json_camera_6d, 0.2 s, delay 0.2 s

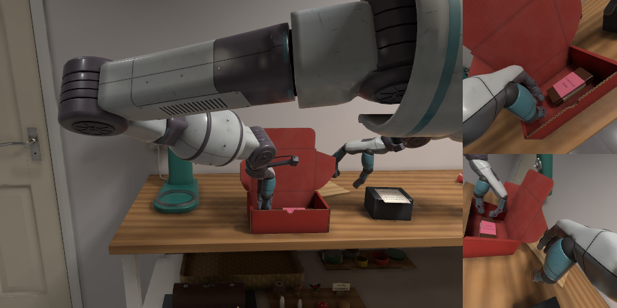R 380 77 1191, -24 87 42, -76 -44 48, 53, tips 22 21 153, 30 95 155, 6 95 154. L 104 167 1108, 1 97 25, -11 25 -96, 15, tips 21 -40 154, 30 -76 154, 6 -76 154. Base. Camera 506, -1 -97 -26
{"right": {"position": [0.380, 0.077, 1.191], "rotation": [-0.604, 0.208, -0.769, -0.761, -0.438, 0.479], "gripper": 0.053, "thumb": [0.022, 0.021, 0.153], "index": [0.030, 0.095, 0.155], "middle": [0.006, 0.095, 0.154]}, "left": {"position": [0.104, 0.167, 1.108], "rotation": [0.994, 0.015, -0.113, -0.113, 0.246, -0.963], "gripper": 0.015, "thumb": [0.021, -0.040, 0.154], "index": [0.030, -0.076, 0.154], "middle": [0.006, -0.076, 0.154]}, "base": [0.000, 0.000, 0.000]}

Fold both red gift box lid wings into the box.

{"right": {"position": [0.359, 0.078, 1.188], "rotation": [-0.607, 0.212, -0.766, -0.758, -0.442, 0.479], "gripper": 0.053, "thumb": [0.022, 0.021, 0.153], "index": [0.030, 0.095, 0.155], "middle": [0.006, 0.095, 0.154]}, "left": {"position": [0.104, 0.204, 1.118], "rotation": [0.993, 0.016, -0.113, -0.114, 0.255, -0.960], "gripper": 0.016, "thumb": [0.022, -0.039, 0.153], "index": [0.030, -0.076, 0.155], "middle": [0.006, -0.076, 0.154]}, "base": [0.000, 0.000, 0.000]}
